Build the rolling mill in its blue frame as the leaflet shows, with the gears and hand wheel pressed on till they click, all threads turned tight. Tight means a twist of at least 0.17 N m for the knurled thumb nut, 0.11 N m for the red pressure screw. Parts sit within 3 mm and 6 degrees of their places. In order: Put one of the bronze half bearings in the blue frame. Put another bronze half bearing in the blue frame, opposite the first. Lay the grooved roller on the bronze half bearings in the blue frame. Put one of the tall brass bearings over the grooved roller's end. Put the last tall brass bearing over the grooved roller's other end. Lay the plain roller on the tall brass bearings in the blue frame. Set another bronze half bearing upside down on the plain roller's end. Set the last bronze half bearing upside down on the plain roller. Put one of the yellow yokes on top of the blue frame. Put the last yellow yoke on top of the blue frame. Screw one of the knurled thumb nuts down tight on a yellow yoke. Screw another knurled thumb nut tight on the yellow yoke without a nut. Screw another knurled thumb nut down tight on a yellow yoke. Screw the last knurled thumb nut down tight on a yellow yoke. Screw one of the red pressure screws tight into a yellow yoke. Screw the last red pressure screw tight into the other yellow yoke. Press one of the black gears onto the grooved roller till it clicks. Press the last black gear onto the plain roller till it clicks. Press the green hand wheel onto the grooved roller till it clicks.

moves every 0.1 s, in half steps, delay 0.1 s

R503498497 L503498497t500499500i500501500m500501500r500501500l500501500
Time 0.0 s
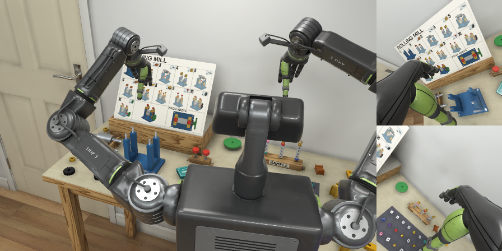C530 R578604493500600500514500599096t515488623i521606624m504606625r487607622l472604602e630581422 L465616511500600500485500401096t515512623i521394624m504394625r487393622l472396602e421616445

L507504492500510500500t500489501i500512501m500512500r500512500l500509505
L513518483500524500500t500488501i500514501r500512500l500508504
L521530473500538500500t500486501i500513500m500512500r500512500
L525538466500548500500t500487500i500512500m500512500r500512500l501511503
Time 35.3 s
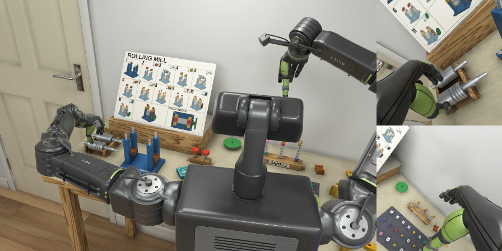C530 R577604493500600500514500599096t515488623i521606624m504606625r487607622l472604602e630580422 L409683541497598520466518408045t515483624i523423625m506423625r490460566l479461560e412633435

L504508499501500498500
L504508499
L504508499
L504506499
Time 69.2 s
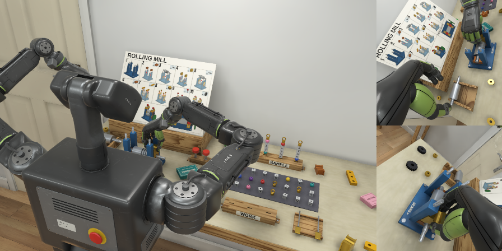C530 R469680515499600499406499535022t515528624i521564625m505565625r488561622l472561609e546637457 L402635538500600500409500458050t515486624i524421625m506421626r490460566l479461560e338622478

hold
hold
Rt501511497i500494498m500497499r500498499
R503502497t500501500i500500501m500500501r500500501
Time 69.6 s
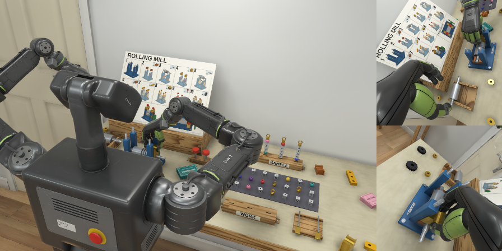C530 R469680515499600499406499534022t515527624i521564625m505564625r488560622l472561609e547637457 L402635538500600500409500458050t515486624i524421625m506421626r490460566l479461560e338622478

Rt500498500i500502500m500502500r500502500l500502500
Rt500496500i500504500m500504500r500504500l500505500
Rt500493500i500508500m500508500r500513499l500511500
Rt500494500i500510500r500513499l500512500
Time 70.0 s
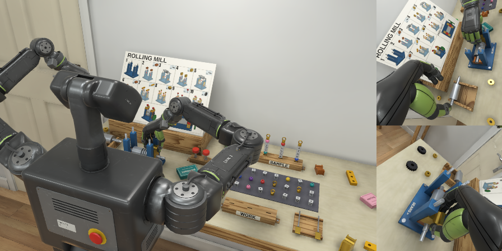C530 R469680515499600499406499535028t515524624i521566625m504568625r488564622l472565609e547637457 L402635538500600500409500458050t515486624i524421625m506421626r490460566l479461560e338622478

R501502496500500500500t500497500i500511501r500508499
R501498498i500509501r500502500
R501486498t500501500i500507501
R501470498
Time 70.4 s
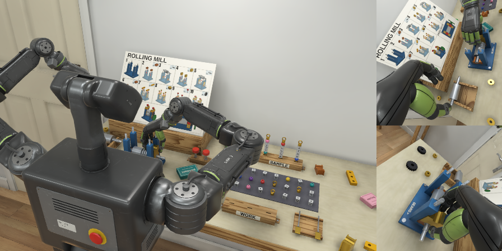C530 R469679515498600499406499535041t515519624i521576625m504573626r488574621l472575609e547637457 L402635538500600500409500458050t515486624i524421625m506421626r490460566l479461560e338622478

R501448496i500498500
R503434497i500495500
R503432497
R502436499e493466502
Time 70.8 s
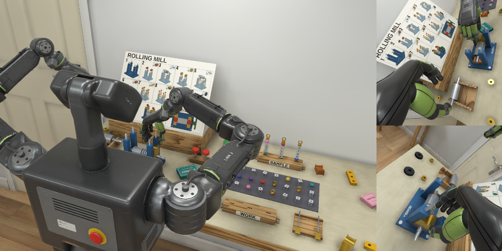C530 R469669515499600499406499535039t515520624i521575626m504573626r488574622l472575609e546633457 L402635538500600500409500458050t515486624i524421625m506421626r490460566l479461560e338622478

R501442498499500502500e491464503
R502448499
R501470496
R501488496
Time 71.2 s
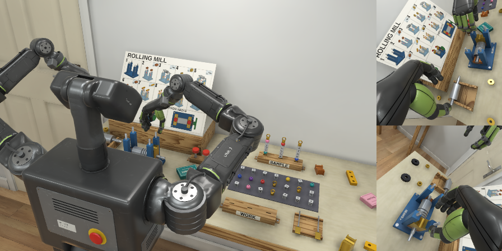C530 R469657515498600499406498535038t515520624i521574626m504573626r488574622l472575609e545626457 L401635538500600500409500458050t515486624i524421625m506421626r490460566l479461560e338622478

hold
hold
R528498496500516500500t500499500i500501500m500501500r500501500l500502500
R557498492500532500500
R583496487500544500500l500501500
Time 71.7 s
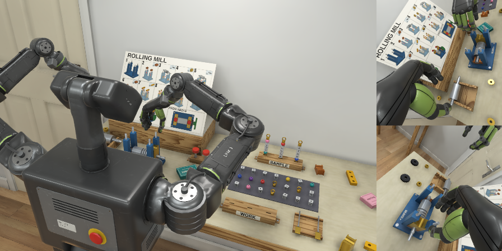C530 R471657515498600499408499538039t515520624i521574626m504574626r488574622l472576609e547625456 L401635538500600500409500458050t515486624i524421625m506421626r490460566l479461560e338622478

R596496485500552500500
R607498484498560499500e565480428
R610498481498564499500
R611498477500564500500
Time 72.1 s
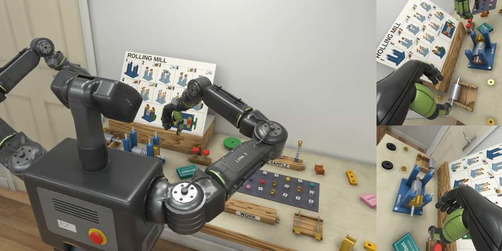C530 R491657513498600499428499570040t515519624i521574626m504574626r488575622l472577609e561623443 L402635538500600500409500458050t515486624i524421625m506421626r490460566l479461560e338622478

R609498470500564500500
R609496464498566499500
R607498457498566499500e533488426
R604498452500566500500e529490425
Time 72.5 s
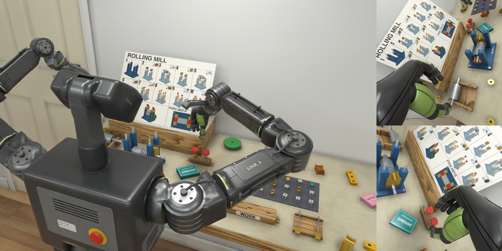C530 R514657508498600500469500595040t515519624i521574626m504574626r488575622l472577609e571621426 L402635538500600500409500458050t515486624i524421625m506421626r490460566l479461560e338622478

R602496447500566500500
R600496444498566499500
R599498442498566499500
R597500439499566498500
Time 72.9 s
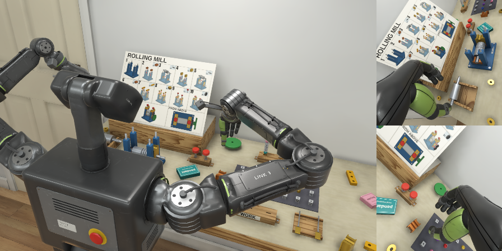C530 R537657498497600501518500598040t515519624i521574626m504574626r488575622l472577609e577620411 L402635538500600500409500458050t515486624i524421625m506421626r490460566l479461560e338622478

R596498439499566498500
R594498436498564499500e504500451
R593498434498564499500
R593498432498564499500
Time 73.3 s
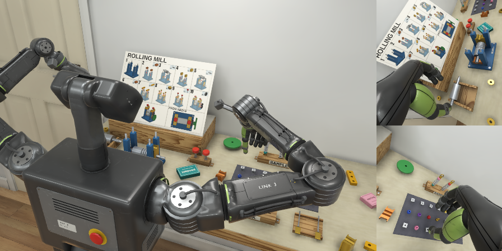C530 R557657485498600501562500579040t515519624i521574626m504574626r488575622l472577609e580622398 L402635538500600500409500458050t515486624i524421625m506421626r490460566l479461560e338622478

R592498431498564499500
R590498431498564499500
R588500430498564499500
R587504426496562499500
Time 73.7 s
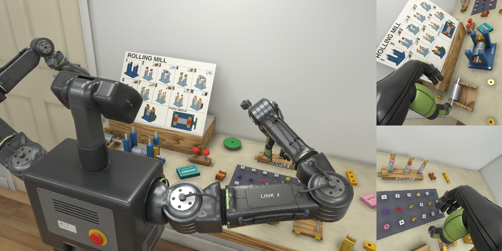C530 R577657471499600502591500542040t515519624i521574626m504574626r488575622l472577609e580625389 L402635538500600500409500458050t515486624i524421625m506421626r490460566l479461560e338622478

R584508423496562499500
R579514419498560499500
R573520417498558499500
R568526414498556499500
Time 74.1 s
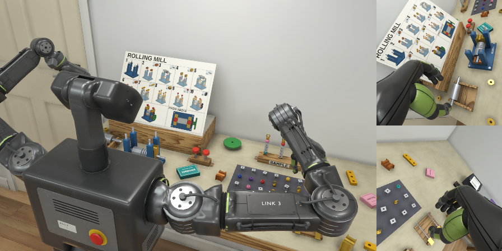C530 R596659456499600501600501497040t515519624i521574626m504574626r488575622l472577609e580628382 L402635538500600500409500458050t515486624i524421625m506421626r490460566l479461560e338622478

R564530411498554499500
R562532412499552498500
R560534411499550498500
R555534414498548499500
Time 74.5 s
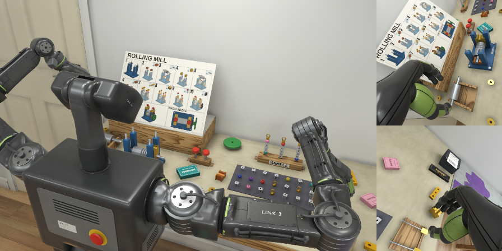C530 R610665437500600500590500457040t515519624i521574626m504574626r488575622l472577609e579633373 L402635538500600500409500458050t515486624i524421625m506421626r490460566l479461560e338622478

R551534421500544500500
R539536441501534498500
R524542461499522498500
R510544482498512499500
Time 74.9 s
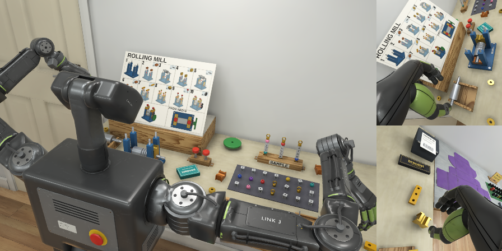C530 R622673421500600500572500431040t515519624i521574626m504574626r488575622l472577609e578635367 L402635538500600500409500458050t515486624i524421625m506421626r490460566l479461560e338622478

R502540494500504500500
R498524499
R498506499
hold
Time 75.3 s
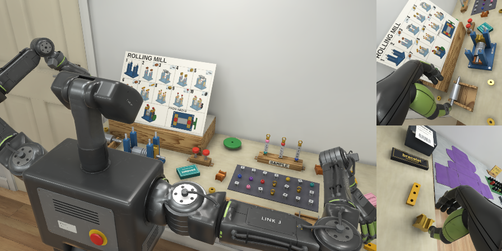C530 R623682419500600500569500427040t515519624i521574626m504574626r488575622l472577609e577636366 L402635538500600500409500458050t515486624i524421625m506421626r490460566l479461560e338622478

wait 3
R498498501
R497496503
hold
R498498499
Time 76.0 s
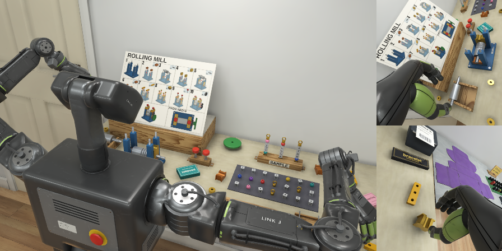C530 R623682420500600500569500428040t515519624i521574626m504574626r488575622l472577609e577636367 L402635538500600500409500458050t515486624i524421625m506421626r490460566l479461560e338622478

hold
R499502498
R496518499
R494536498
R495544496
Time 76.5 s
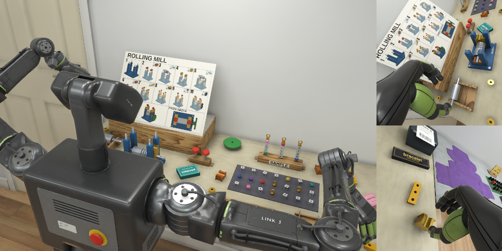C530 R623683420500600500569500428040t515519624i521574626m504574626r488575622l472577609e577636367 L402635538500600500409500458050t515486624i524421625m506421626r490460566l479461560e338622478

R497542497
R498532499
R498522499
R498514499
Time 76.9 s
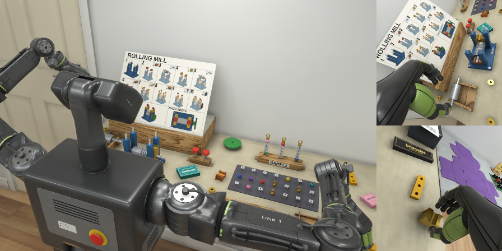C530 R622692419500600500569500427040t515519624i521574626m504574626r488575622l472577609e577636366 L402635538500600500409500458050t515486624i524421625m506421626r490460566l479461560e338622478

R498512499
hold
hold
hold
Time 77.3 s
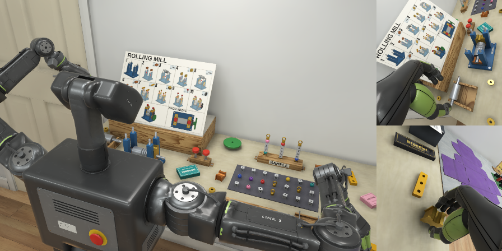C530 R622695419500600500569500427040t515519624i521574626m504574626r488575622l472577609e577636367 L402635538500600500409500458050t515486624i524421625m506421626r490460566l479461560e338622478

Rt500511500i500489500m500489500r500488500l500489500
Rt500506499i500496499m500498499r500493500l500493500
Rt500503500i500496500m500496500r500497500l501497500
Rt500504500i500495500m500495500r500496500l501496500
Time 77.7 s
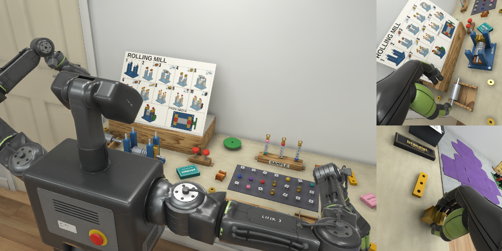C530 R622695419500600500569500427028t515526624i521568625m504569625r488567622l472569609e577636367 L402635538500600500409500458050t515486624i524421625m506421626r490460566l479461560e338622478

Rt501506499i500495499m500497499l500496500
Rt501515496i500491497m500496498r500494500l500494500
Rt502522493i499489497m500495498
Rt502520493i499489497
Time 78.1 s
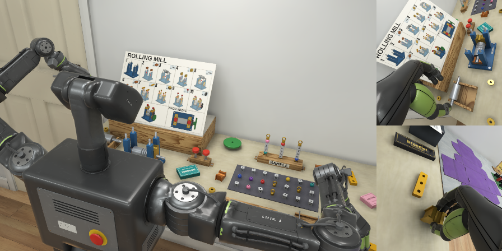C530 R622695419500600500569500427023t515529624i521566625m504567625r488563622l472565609e577636367 L402635538500600500409500458050t515486624i524421625m506421626r490460566l479461560e338622478

Ri499488497m500493498r500499500l500499500
Rt502519494i500487496m500492498r500499500l500499500
Ri500486496
hold
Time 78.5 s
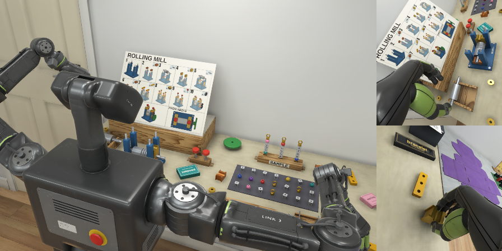C530 R622695419500600500569500427022t515530624i521566625m504566625r488561622l472563609e577636367 L402635538500600500409500458050t515486624i524421625m506421626r490460566l479461560e338622478

hold
R500482500
R498462501
R491442510502494501500
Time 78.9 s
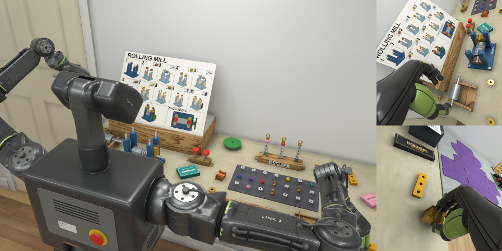C530 R622693419500600500569500427022t515529624i521566625m504566625r488561622l473563609e577636367 L402635538500600500409500458050t515486624i524421625m506421626r490460566l479461560e338622478

R481430521500486500500
R464428544501476498500
R448432562501466498500
R441434572500460500500
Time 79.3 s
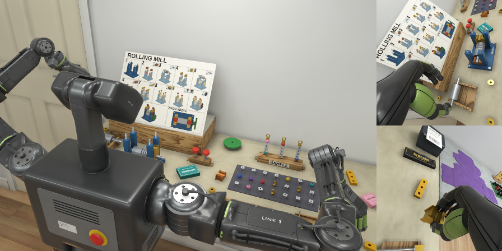C530 R617680426500600500578500437022t515529624i521566625m504566625r488561622l473563609e578636367 L402635538500600500409500458050t515486624i524421625m506421626r490460566l479461560e338622478

R440436576500458500500
R440436574500458500500
R440436576500458500500
R438438575499456502500e507476546
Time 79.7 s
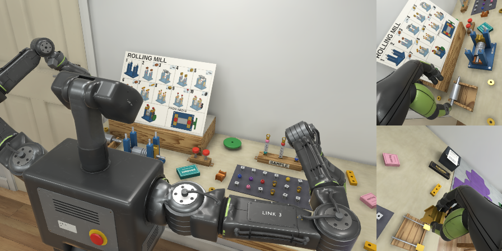C530 R604666442501600500593499464022t515529624i521566625m504566625r488561622l473563609e579633374 L402635538500600500409500458050t515486624i524421625m506421626r490460566l479461560e338622478

R436442575502456501500e505470545
R430448573502454501500
R424458571500450500500
R418468571500448500500
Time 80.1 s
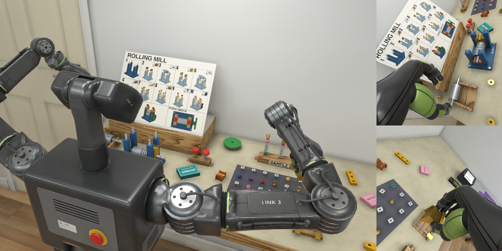C530 R589655458501600500600499497022t515529624i521566625m504566625r488561622l473563609e581628385 L402635538500600500409500458050t515486624i524421625m506421626r490460566l479461560e338622478

R415478568502446501500
R412486565502444501500
R408492562502444501500
R406496564500444500500e494482546
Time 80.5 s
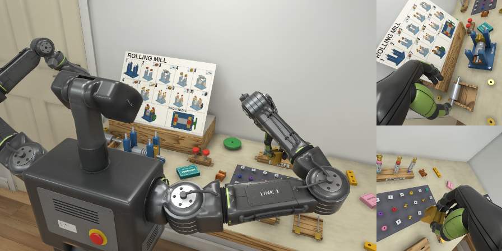C530 R571652472501600501593499537022t515529624i521566625m504566625r488561622l473563609e580624395 L402635538500600500409500458050t515486624i524421625m506421626r490460566l479461560e338622478

R408496562500444500500
R408496562502444501500
R407496560502444501500
R405496559502442501500
